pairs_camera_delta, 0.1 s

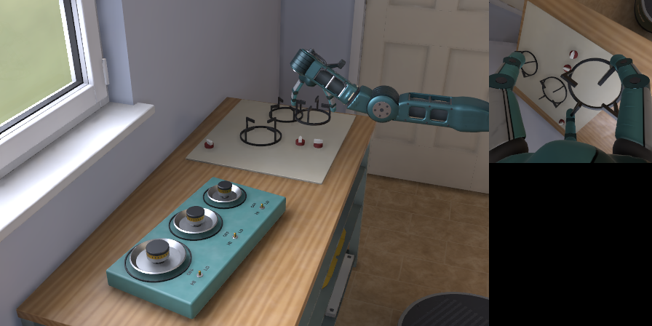R 242 -224 1927, 18 57 80, -34 80 -49, 142, tips 0 -83 153, 66 38 155, -68 39 154. Base. Camera 1004, -1 -87 -49

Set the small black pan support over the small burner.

position x=-4 y=+2 z=+2 rotation rx=-0.3 ry=+0.2 rz=-0.2 grip=-15 thumb thumb_x=+0 thumb_y=+0 thumb_z=+0 index index_x=-7 index_y=-3 index_z=+2 middle middle_x=+6 middle_y=-4 middle_z=+2 | base forward=+44 left=+2 turn_left=+5.0
